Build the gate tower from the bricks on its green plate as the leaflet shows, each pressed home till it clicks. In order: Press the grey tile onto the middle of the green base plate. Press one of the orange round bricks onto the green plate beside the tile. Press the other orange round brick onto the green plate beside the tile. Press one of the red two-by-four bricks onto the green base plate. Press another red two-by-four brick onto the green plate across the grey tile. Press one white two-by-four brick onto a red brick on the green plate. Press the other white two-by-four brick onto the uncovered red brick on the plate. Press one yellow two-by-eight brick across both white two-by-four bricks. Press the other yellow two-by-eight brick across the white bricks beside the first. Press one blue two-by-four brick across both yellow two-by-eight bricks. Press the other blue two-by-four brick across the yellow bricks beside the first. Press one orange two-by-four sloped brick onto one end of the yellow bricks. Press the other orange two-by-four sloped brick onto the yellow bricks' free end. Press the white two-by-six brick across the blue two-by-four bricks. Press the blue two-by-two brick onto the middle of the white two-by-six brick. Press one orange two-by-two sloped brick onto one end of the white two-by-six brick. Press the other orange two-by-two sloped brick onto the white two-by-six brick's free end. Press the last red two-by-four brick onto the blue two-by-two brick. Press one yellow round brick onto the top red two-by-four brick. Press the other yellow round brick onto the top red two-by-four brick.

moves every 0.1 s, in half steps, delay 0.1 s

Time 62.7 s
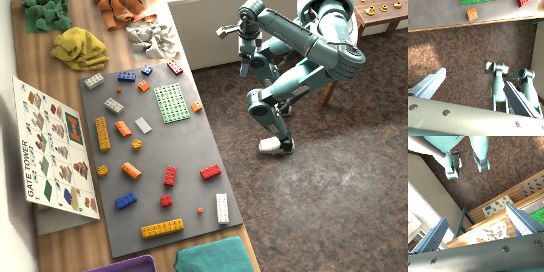C560 R553764572501600501497501400110e545724645 L543786489499600500503500600110e607738450

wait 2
L500502500
L501504497503498501500
L500508496504496500500
L499512494505494501500
L499516494505492501500
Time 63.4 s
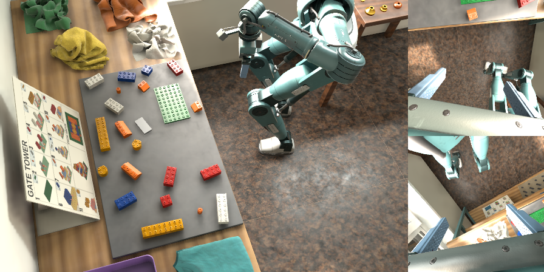C560 R553764572501600501497501400110e545724645 L543786489499600502502498600110e608740450

L500518496507492500500
L499522498509492499500e503532494
L495524503509494499500e499540491
L492528507509496499500e495544491
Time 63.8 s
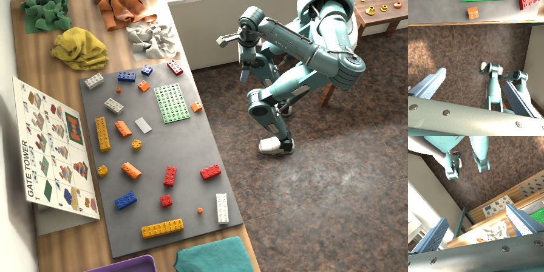C560 R553764572501600501497501400110e545724645 L543790488498600507496493600110e609745448

L490530511511496498500e491542493
L488530519511498498500e484546493
L485530522509500499500e475542496
L481528527506502499500
